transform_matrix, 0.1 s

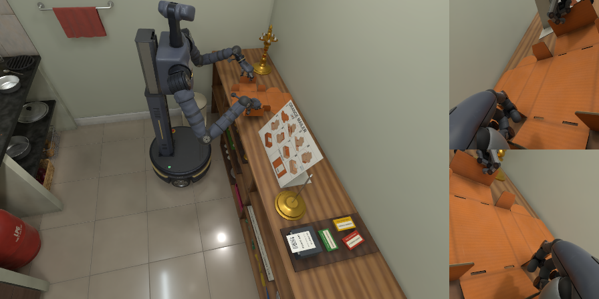R 525 -103 65, 15 14 -98, 69 70 20, 32, tips 13 14 108, 16 76 107, 6 45 76, -10 40 66, -21 39 60. L 525 214 64, 15 -14 -98, -68 70 -20, 31, tips 13 -14 108, 16 -76 107, 6 -45 76, -10 -40 66, -21 -39 59. Base. Camera 189 -1262 1186, 9 59 -80, 100 -6 7
right matrix: -0.711 0.688 0.147 0.525 0.703 0.697 0.139 -0.103 -0.007 0.203 -0.979 0.065; gripper: 0.032; thumb: 0.013 0.014 0.108; index: 0.016 0.076 0.107; middle: 0.006 0.045 0.076; ring: -0.010 0.040 0.066; little: -0.021 0.039 0.060
left matrix: -0.716 -0.683 0.147 0.525 -0.698 0.702 -0.140 0.214 -0.007 -0.203 -0.979 0.064; gripper: 0.031; thumb: 0.013 -0.014 0.108; index: 0.016 -0.076 0.107; middle: 0.006 -0.045 0.076; ring: -0.010 -0.040 0.066; little: -0.021 -0.039 0.059
base: 0.000 0.000 0.000

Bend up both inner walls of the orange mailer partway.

right matrix: -0.704 0.694 0.148 0.526 0.710 0.688 0.149 -0.106 0.001 0.210 -0.978 0.089; gripper: 0.025; thumb: 0.020 0.019 0.105; middle: 0.006 0.043 0.073; little: -0.021 0.040 0.060
left matrix: -0.709 -0.689 0.147 0.528 -0.705 0.694 -0.148 0.218 0.000 -0.209 -0.978 0.088; gripper: 0.026; thumb: 0.019 -0.018 0.105; middle: 0.006 -0.044 0.074; ring: -0.011 -0.040 0.066; little: -0.021 -0.039 0.060
